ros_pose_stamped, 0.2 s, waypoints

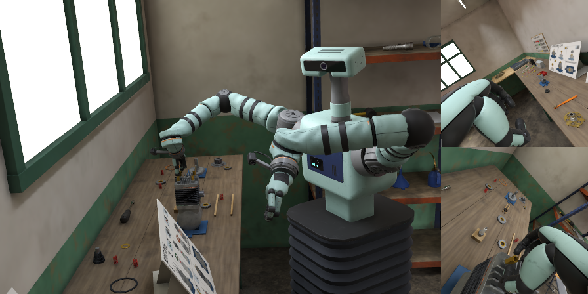R 387 -517 223, 0 0 -100, -66 -75 0, 12, tips 15 22 91, 14 57 92, 6 37 62. L 550 403 413, 41 11 -91, -44 -85 -30, 13, tips 14 -21 91, 14 -57 91, 6 -36 62. Base. Camera 1076 1280 886, -42 -86 -28, -89 45 -7
right_pose: {position: {x: 0.3865, y: -0.5166, z: 0.2231}, orientation: {x: 0.936, y: -0.352, z: -0.001, w: 0.002}}
right_gripper: {position: 0.0122}
right_thumb: {thumb_x: 0.0147, thumb_y: 0.0220, thumb_z: 0.0905}
right_index: {index_x: 0.0142, index_y: 0.0567, index_z: 0.0917}
right_middle: {middle_x: 0.0057, middle_y: 0.0369, middle_z: 0.0622}
left_pose: {position: {x: 0.5497, y: 0.4034, z: 0.4127}, orientation: {x: -0.943, y: 0.253, z: -0.186, w: 0.107}}
left_gripper: {position: 0.0126}
left_thumb: {thumb_x: 0.0142, thumb_y: -0.0215, thumb_z: 0.0909}
left_index: {index_x: 0.0142, index_y: -0.0572, index_z: 0.0915}
left_middle: {middle_x: 0.0056, middle_y: -0.0361, middle_z: 0.0621}
base: {forward: 0.0000, left: 0.0000, turn_left: 0.000}

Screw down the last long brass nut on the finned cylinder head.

right_pose: {position: {x: 0.3865, y: -0.5168, z: 0.2227}, orientation: {x: 0.991, y: -0.137, z: -0.001, w: 0.002}}
right_gripper: {position: 0.0067}
right_thumb: {thumb_x: 0.0147, thumb_y: 0.0270, thumb_z: 0.0905}
right_index: {index_x: 0.0152, index_y: 0.0517, index_z: 0.0917}
right_middle: {middle_x: 0.0057, middle_y: 0.0370, middle_z: 0.0623}
left_pose: {position: {x: 0.5496, y: 0.4032, z: 0.4129}, orientation: {x: -0.943, y: 0.253, z: -0.186, w: 0.107}}
left_gripper: {position: 0.0129}
left_thumb: {thumb_x: 0.0141, thumb_y: -0.0215, thumb_z: 0.0909}
left_index: {index_x: 0.0142, index_y: -0.0576, index_z: 0.0916}
left_middle: {middle_x: 0.0056, middle_y: -0.0364, middle_z: 0.0618}
